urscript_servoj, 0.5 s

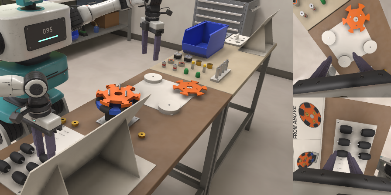R joints 87 64 -91 115 -93 87 -35, 406 -292 898, 0 0 -100, -100 6 0, 43. L joints 123 70 -106 105 -76 102 -82, 409 373 1052, 0 0 -100, 89 -46 0, 87. Torso joints 359. Base. Camera 1008 -764 1520, -41 78 -48, 87 49 6
servoj([1.5118, 1.1235, -1.5906, 2.0109, -1.6242, 1.5142, -0.6187]) # right
rq_move(170) # right
servoj([2.1412, 1.2165, -1.8499, 1.8335, -1.3186, 1.7721, -1.4308]) # left
rq_move(82) # left
set_torso([0.359])
set_base([0.000, 0.000, 0.0000])

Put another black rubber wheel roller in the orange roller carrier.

servoj([1.6161, 0.9801, -1.5646, 1.9891, -1.5299, 1.5965, -0.4359]) # right
rq_move(188) # right
servoj([2.1424, 1.2159, -1.8492, 1.8321, -1.3175, 1.7739, -1.4312]) # left
set_torso([0.358])
set_base([0.000, 0.000, -0.0004])
